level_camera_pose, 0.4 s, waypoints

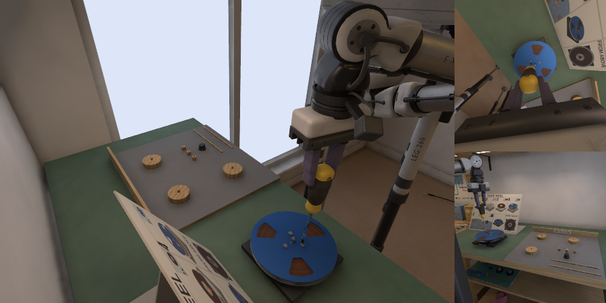R 152 284 361, 0 100 0, -93 0 -36, 31. Camera 520, -1 55 84, 100 1 0
R538571340500600500407500464031

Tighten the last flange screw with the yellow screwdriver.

R538572340500600501419500558022
